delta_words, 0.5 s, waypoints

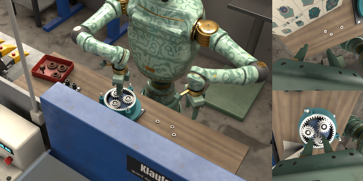R -44 1219 1218, 0 100 0, 18 0 98, 31. L 275 1184 1057, 1 100 0, -27 0 96, 63. Base. Camera 1404, 2 71 71, 100 -3 0

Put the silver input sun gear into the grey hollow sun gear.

R down 19 ccw 1 close 30 L right 0 B500500500
